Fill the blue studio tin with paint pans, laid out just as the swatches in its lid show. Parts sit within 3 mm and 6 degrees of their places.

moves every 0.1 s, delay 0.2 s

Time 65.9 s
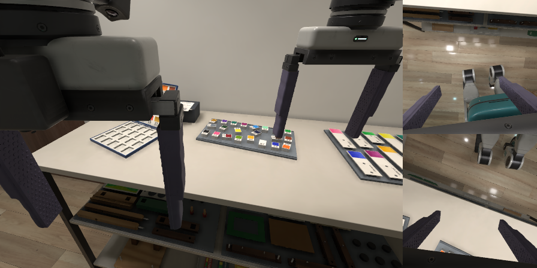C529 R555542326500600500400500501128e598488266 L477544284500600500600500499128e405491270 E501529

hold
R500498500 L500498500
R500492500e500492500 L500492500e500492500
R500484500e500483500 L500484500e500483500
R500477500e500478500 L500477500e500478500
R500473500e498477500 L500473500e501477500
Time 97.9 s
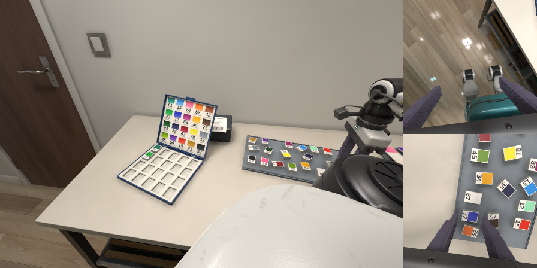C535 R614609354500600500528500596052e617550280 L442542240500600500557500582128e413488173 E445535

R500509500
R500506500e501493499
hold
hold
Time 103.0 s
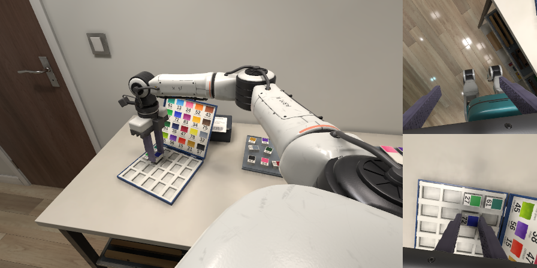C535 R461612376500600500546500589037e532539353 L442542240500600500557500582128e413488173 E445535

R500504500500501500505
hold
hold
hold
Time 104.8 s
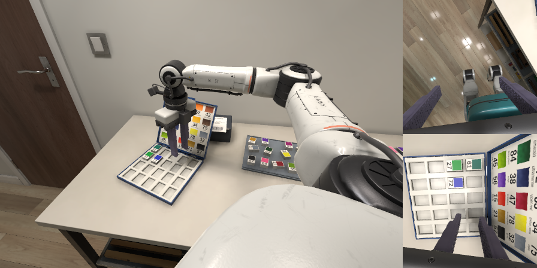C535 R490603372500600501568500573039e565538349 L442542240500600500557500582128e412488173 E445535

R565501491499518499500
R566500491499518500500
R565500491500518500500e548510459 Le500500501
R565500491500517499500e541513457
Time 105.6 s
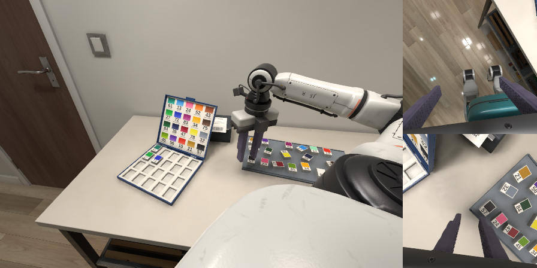C535 R546603364499600500596501529039e607545315 L442542240500600500557500582128e412489173 E445535

R564500492500518499500e517497456
R564500492500517500500e514489457
R564499491500517499500e510492461
R564500491500518499500e506498468
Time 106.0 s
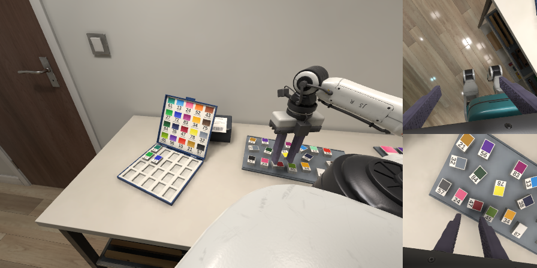C535 R575603360500600500600500502039e615544294 L442542240500600500557500582128e412489173 E445535

R564501492500518499500e504500472
R564502492500517499500e502501478
R559504492500516499500e501502484
R552509493500515500500e500510491
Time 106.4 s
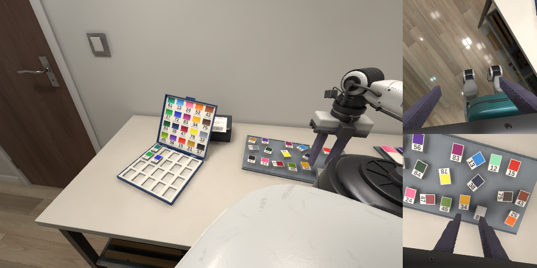C535 R603603356500600500597500475039e617543282 L442542240500600500557500582128e412488173 E445535

R537510495500511499500e498526497
R521509497500507499500e496532502
R509506499500504499500e496523503
Re498508502
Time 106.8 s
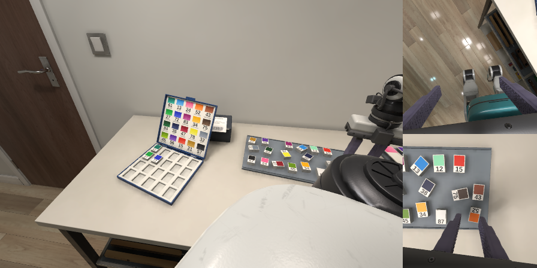C535 R622606353499600500590500457039e617552279 L442542240500600500557500582128e412489173 E445535

hold
hold
hold
hold
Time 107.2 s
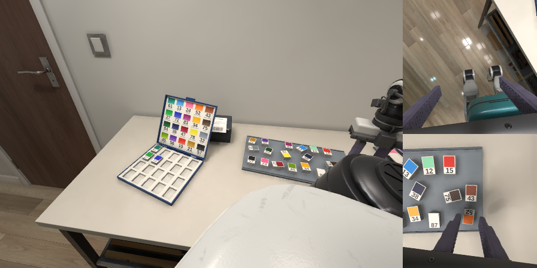C535 R624608353500600500589500455039e616555280 L442542240500600500557500582128e412489173 E445535

R499505501e497514502
R498510501e493528505
R499513501e489536508
R499512500e486537510
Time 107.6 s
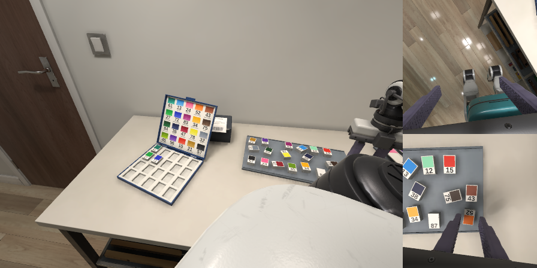C535 R623609353500600500589500455039e615561281 L442542240500600500557500582128e412489173 E445535

R499509500500501500500e488528508
R499506500e492517506
hold
hold
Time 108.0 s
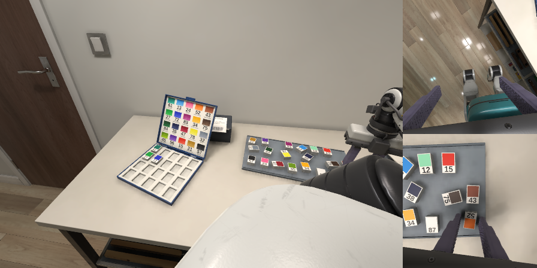C535 R623613353500600500589500454039e610573284 L442542240500600500557500582128e412489173 E445535

hold
R500500500500500500483
hold
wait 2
R500500500500500500495
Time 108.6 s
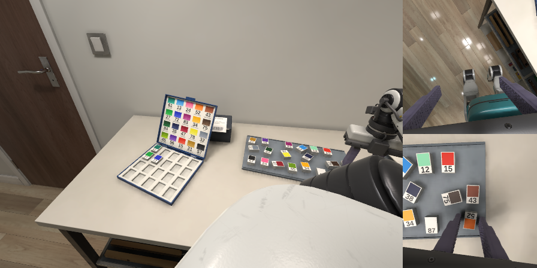C535 R623614353500600500589500454028e610573284 L442542240500600500557500582128e412489173 E445535

hold
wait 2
R500493500e504492499
R499484500500499500500e508482498
R492473500500495500500e511474497
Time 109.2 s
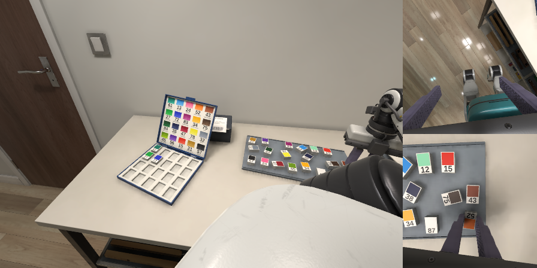C535 R623613353500600500589500454025e610572284 L442542240500600500557500582128e412489173 E445535

R482467500500490500500e511470497
R466471499500480500500e511465496
R452478500500471500500e510461495
R443489500499464501500e507461501
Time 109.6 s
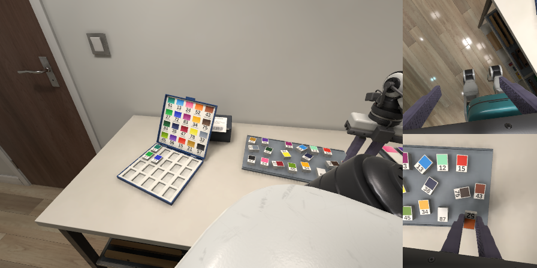C535 R615600353501600501595499470025e615559282 L442542240500600500557500582128e412489173 E445535

R437497501499461501500e504462508
R434501502500460501500e500474518
R434501504500460502500e497491527
R435500506500460502500e494486535
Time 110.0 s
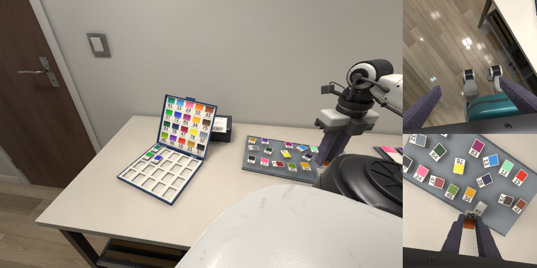C535 R589597353502600500597498526025e617543286 L442542240500600500557500582128e412489173 E445535

R435500507500460501500
R435500508500460501500
R435500511500460501500
R436500512500460501500
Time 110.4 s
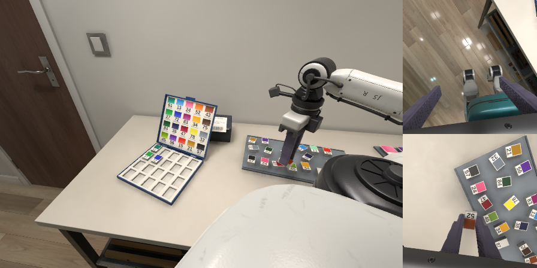C535 R560597356501600500565500576025e613539304 L442542240500600500557500582128e413488173 E445535

R436500513500460501500e467503555
R437500514500461501500
R437500516501461500500
R437500516501460500500
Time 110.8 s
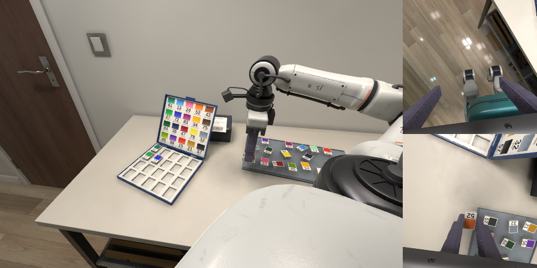C535 R532598362500600499509501600025e598539328 L442542240500600500557500582128e412489173 E445535

R438500517500460501500
R439503519500461501500
R440506520501461501500
R447515519501462501500
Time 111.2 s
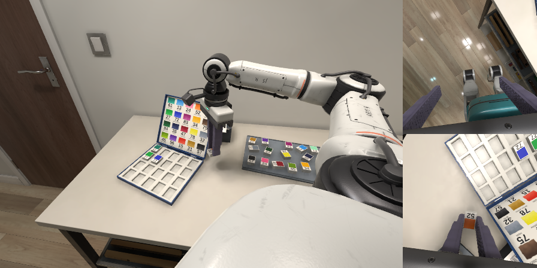C535 R505598369501600499451501587025e575539345 L442542240500600500557500582128e412489173 E445535

R458523517501465501500e461504513
R474523512501474501500e475502507
R487517507501484501500
R495509503501493501500
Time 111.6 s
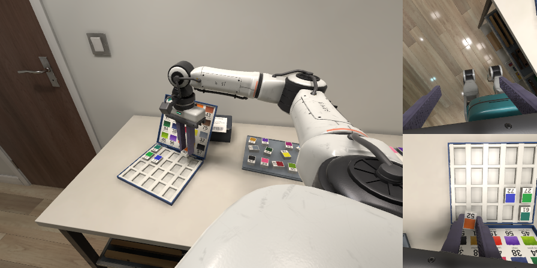C535 R487606376501600499415501553025e557541352 L442542240500600500557500582128e413489173 E445535

hold
hold
R501500500500500500500
R501501500
R500505500
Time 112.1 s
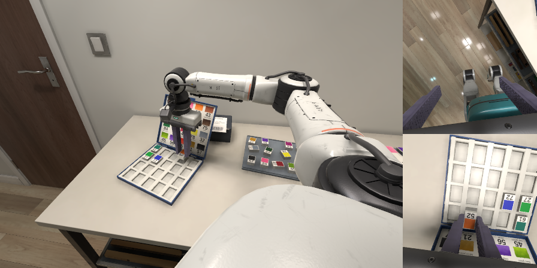C535 R485609377500600500412500547025e556542352 L442542240500600500557500582128e412489173 E445535

R500509500
R500510500
R500510500
R499509500
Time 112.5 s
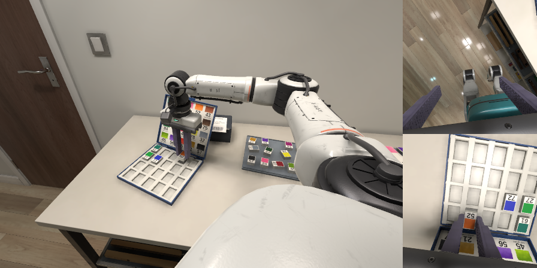C535 R485612376500600500412500547025e556542352 L442542240500600500557500582128e412489173 E445535

R499507500500500500510
R500504500500500500505
hold
hold
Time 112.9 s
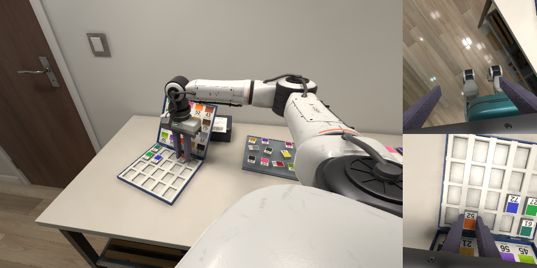C535 R485615376500600500412500547025e556543352 L442542240500600500557500582128e412489173 E445535

hold
hold
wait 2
R501493500
R503484499500501500500
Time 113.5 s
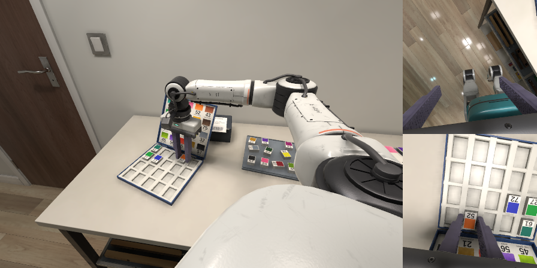C535 R485615376500600500412500547030e556543352 L442542240500600500557500582128e412489173 E445535

R514477495500507500500
R526476491500515500503
R538481488500525500500
R547488486499534499500
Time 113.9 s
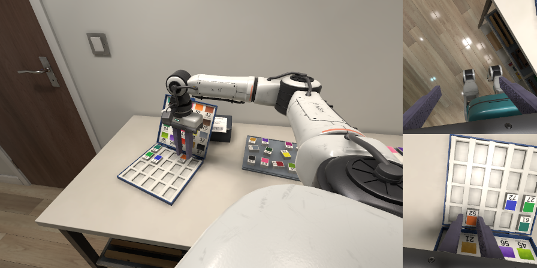C535 R489607375500600500415500553030e563541350 L442542240500600500557500582128e413489173 E445535

R551495488499539500500
R552499490499540500500
R552500493499540500500
R552500497500540499500
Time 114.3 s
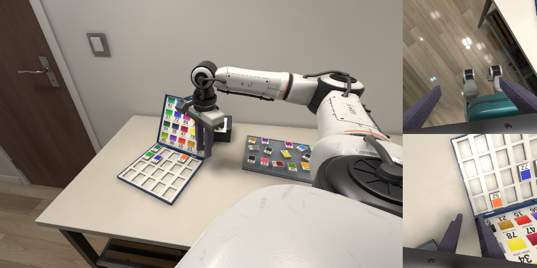C535 R509603370499600500453499588033e582539341 L442542240500600500557500582128e412489173 E445535

R553500500500540499500e535499470
R553500503499540500500e531501469
R552500507499540500500e526500471
R551500510500540499500
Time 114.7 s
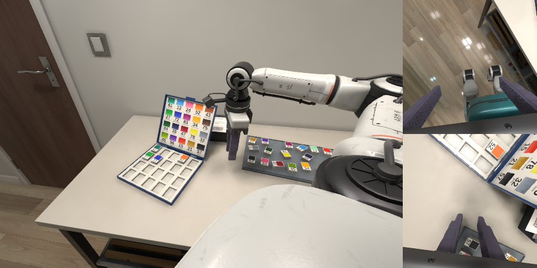C535 R533602369500600501512499599033e598538327 L442542240500600500557500582128e412489173 E445535

R551500514500539499500
R550500517500539500500
R549500521500540500500e507500489
R547500524500540499500e503502495
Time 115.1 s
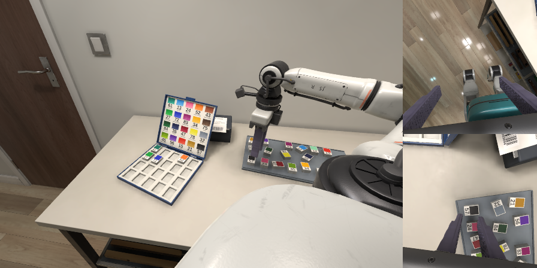C535 R555603374500600500566500575033e606537317 L442542240500600500557500582128e412489173 E445535

R546501526500540499500e500500500
R544502528500539499500e497500505
R541505530501538499500e494501510
R536509529501535499500
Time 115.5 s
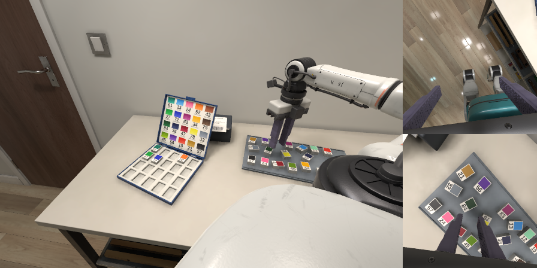C535 R576603384499600499597501523033e606537317 L442542240500600500557500582128e412488173 E445535

R526510523501525499500
R515509515501515499500
R506505507501507499500
hold
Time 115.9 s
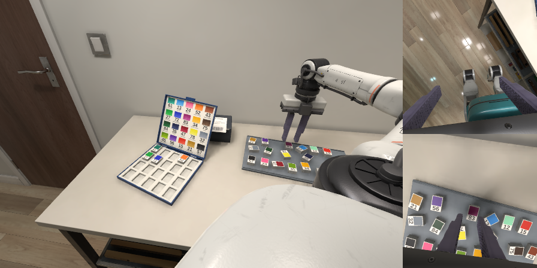C535 R590607395500600499597500478033e603538322 L442542240500600500557500582128e412489173 E445535

hold
R500500500500500500500
hold
R500503500
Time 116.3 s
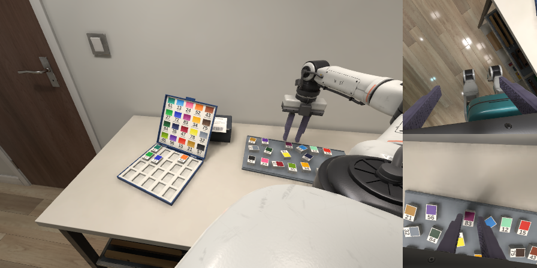C535 R590607396500600500597500474033e603538322 L442542240500600500557500582128e412489173 E445535

R499508501
R499511501
R499512501
R500511500
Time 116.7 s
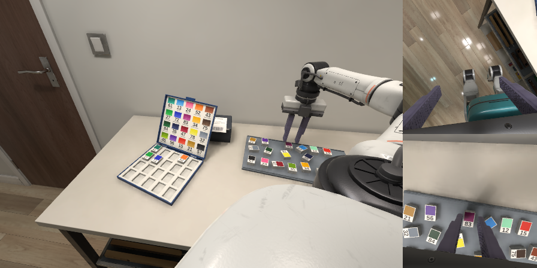C535 R590610396500600500596500474033e602538322 L442542240500600500557500582128e412489173 E445535

R500508500
R500504500
hold
hold
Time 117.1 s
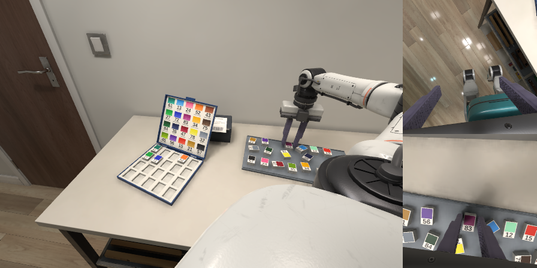C535 R590614396500600500596500474033e602538323 L442542240500600500557500582128e412489173 E445535

R500500500500500500489
hold
hold
hold
R500500500500500500495
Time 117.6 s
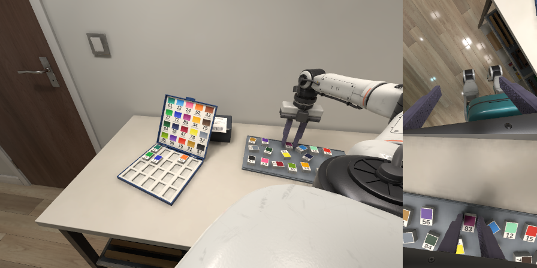C535 R590614396500600500596500474025e602538323 L442542240500600500557500582128e412489173 E445535

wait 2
R500493500
R499486500
R493482497
R484482494e502502498
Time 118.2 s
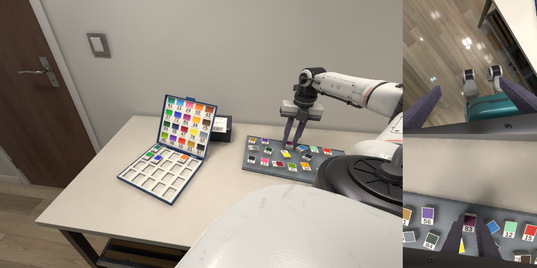C535 R590611396500600500596500474025e602537322 L442542240500600500557500582128e412489173 E445535

R469485487500502500500
R454489481
R446494477499502500500
R444498475499503500500
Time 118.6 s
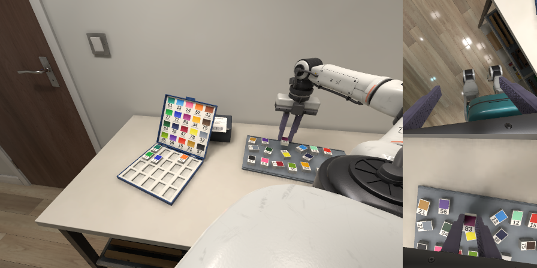C535 R577604391500600501596500472025e604537320 L442542240500600500557500582128e412489173 E445535

R443500473499504501500e496503506
R443500472499503501500e493505510
R443500474499503501500
R442501475499503501500
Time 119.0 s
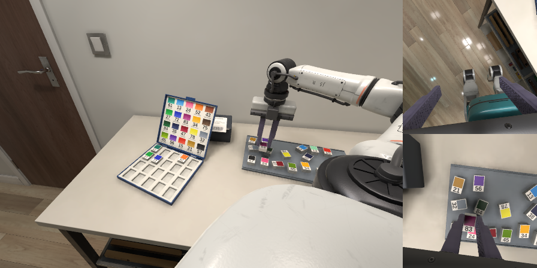C535 R553604380501600500595500467025e602538323 L442542240500600500557500582128e412489173 E445535

R441501477500503500500
R440500479500503500500
R440500483499504501500
R440500486499504501500
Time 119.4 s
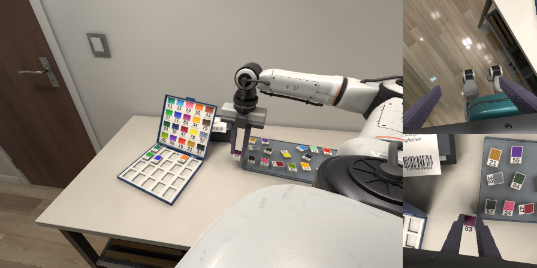C535 R527604370501600501593499463025e592538334 L442542240500600500557500582128e412489173 E445535

R439500491500503501500
R438500497501503501500
R437501504500503500500
R439502508500503500500e443503520
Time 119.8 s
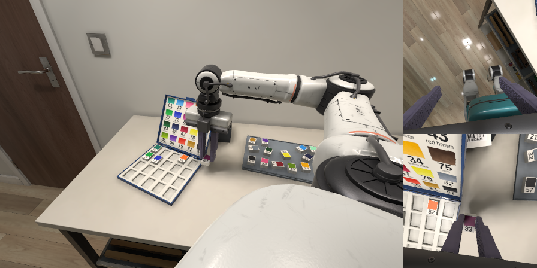C535 R500604366500600500591500458025e572540347 L442542240500600500557500582128e412489173 E445535

R445506512501503501500e449502513
R453508515501503501500e454502508
R468510513
R482509509501501501500
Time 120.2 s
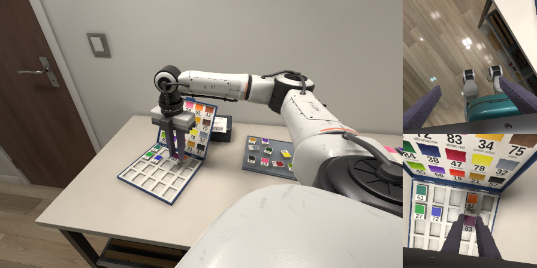C535 R476606370501600499589499454025e548542353 L442542240500600500557500582128e412489173 E445535

R493505504
hold
hold
hold
